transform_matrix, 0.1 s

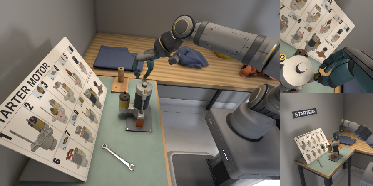R 526 -89 195, -1 0 -100, 95 -30 -1, 14, tips 9 25 105, 20 52 105, 5 52 105. Base. Camera 577 357 516, -9 -73 -68, -99 1 12
matrix: 0.298 0.955 -0.006 0.526 0.955 -0.298 0.002 -0.089 0.000 -0.006 -1.000 0.195; gripper: 0.014; thumb: 0.009 0.025 0.105; index: 0.020 0.052 0.105; middle: 0.005 0.052 0.105
base: 0.000 0.000 0.000

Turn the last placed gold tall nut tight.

matrix: 0.295 0.955 -0.003 0.522 0.955 -0.295 0.003 -0.061 0.002 -0.004 -1.000 0.195; gripper: 0.013; thumb: 0.013 0.027 0.105; index: 0.019 0.051 0.105; middle: 0.006 0.052 0.105
